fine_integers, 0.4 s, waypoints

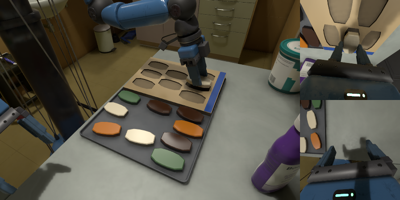R 521 -157 109, 38 26 -89, 54 -84 -1, 94. L 540 346 58, 30 13 -94, -30 95 4, 43. Base. Camera 824 -90 417, -59 46 -67, 65 75 -6
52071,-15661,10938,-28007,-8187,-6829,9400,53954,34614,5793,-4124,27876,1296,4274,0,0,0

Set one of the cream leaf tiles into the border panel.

52084,-15686,10957,-28004,-8189,-6834,9400,53954,34614,4993,-4141,27868,1314,3135,-15,-5,0
